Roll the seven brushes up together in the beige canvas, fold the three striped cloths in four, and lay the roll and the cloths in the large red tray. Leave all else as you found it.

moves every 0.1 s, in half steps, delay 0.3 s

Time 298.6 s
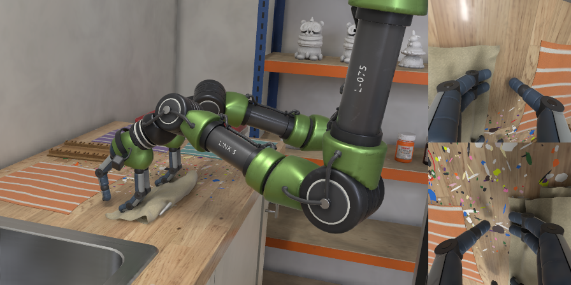C515 R467598530472596509591529472028t500477645i512522646m488522646e583565528 L453597491472596509409470528028t500523646i512479647m488477646e551565427

R478500507m500501501 L478500505
R478500507m500501500 L478500505
R482500505 L482500505
R486500503 L486500505
R492500503
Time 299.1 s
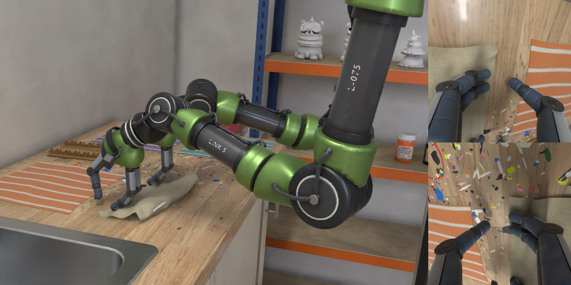C515 R462597532472596509591529472028t500477645i512522647m488522647e579564527 L448597492472596509409470528028t500523646i512478647m488478647e547564430

hold
R500500500m500499500 L500500500
hold
hold
hold
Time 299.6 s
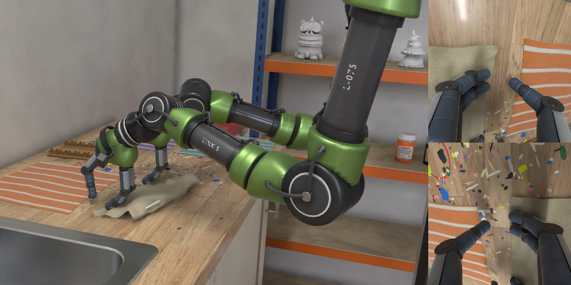C515 R459597533472596509591529472028t500477645i512522647m488522646e576564527 L446597493472596509409470528028t500523646i512478647m488478647e545564431

hold
R502496500 L502496500500500498500
R502490500498500498500 L502490500
R504480498498500496500 L502482500498500494500
R506472498497500492500i500500499 L506472500497500492500i500501500
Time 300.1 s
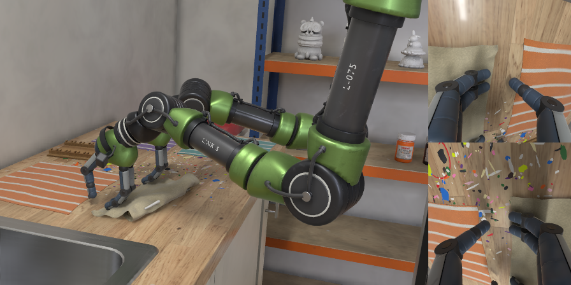C515 R459597533472596509591529472028t500477645i512522647m488522646e576564527 L445597493472596509409470528028t500523646i512478647m488478647e545564431

R510468497495500484500 L510468497495500484500m500501500
R514470495492500476500 L516470495493500478500
R520476495492500472500 L520476493490500473500
R524480492492500472500 L524480492490500471500
R528486492492500472500 L528486492492500472500
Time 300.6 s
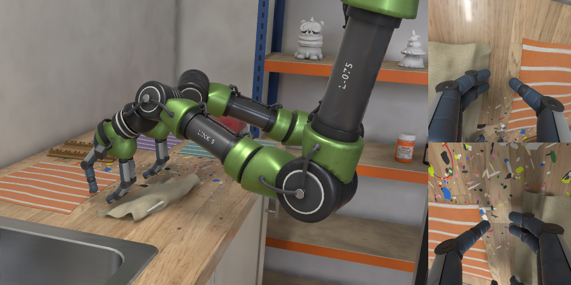C515 R460593532478597507593523471028t500477645i512522646m488522646e574564527 L446593493478597507407477529028t500523646i512478647m488478647e543564433

R527488490492500474500 L528488492492500474500
R526492492493500480500 L526492492495500480500
R520494495495500486500 L520494493495500486500
L512498495497500492500
R508498497
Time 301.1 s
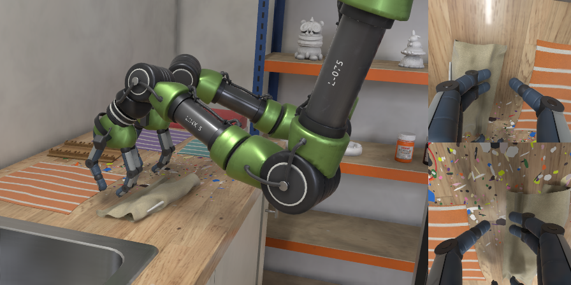C515 R465590531495600502595505470028t500477645i512522646m488522646e567562527 L451590491495600502405495529028t500523646i512478647m488478647e537562437

R504500498500500498500
hold
hold
hold
R506498498 L504500500500502500500t500497499i500502499m500503499
R512500497500502500500 L506500500t500493498i500504499m500506498
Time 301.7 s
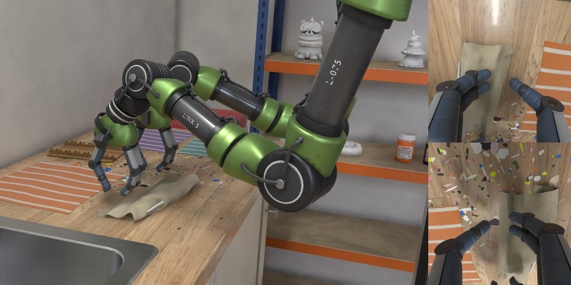C515 R467590530502600499595498470028t500477645i512522646m488522646e565562527 L453590491502600500404502530028t500523646i512478647m488478647e536562438

R518502495500504500500 L508502497t500497499i500502499m500503499
R522504493500506500500 L508504497500504500500t500495499i500504499m500504499
R526508492500508500500 L508506497500506500500t500502501i500499501m500498501
R528510492500510500500 L508510497500506500500
R524516494500512500500 L508516497500506500500
R520522495500512500500 L508522497500506500500
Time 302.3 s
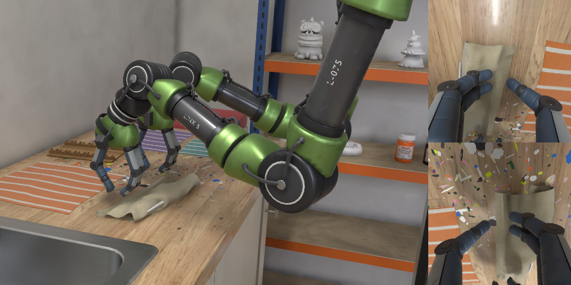C515 R469590529502600499595498468028t500477645i512522646m488522646e567562527 L454590490502600499405502531020t500519644i512481646m488482646e536562437

R512524495 L506524498t500501500
R508526497 L504526500
R504524498 L502524500
R502522500 L502522500
R502518500 L502516500
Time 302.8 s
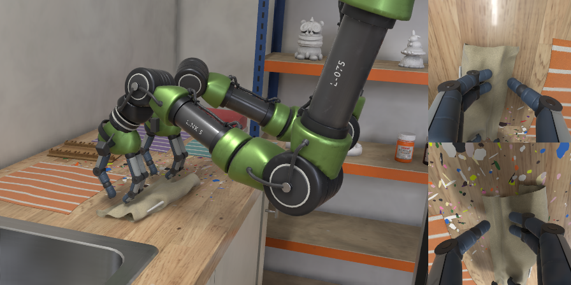C515 R473594528502600499592498461028t500477645i512522646m488522646e571563527 L455594490502600499406502535023t500521645i512480647m488481647e538562436

R502514500 L502514498
R502508500 L502510498
R502506500 Lm500499500
Rm500501500 L502504500
hold
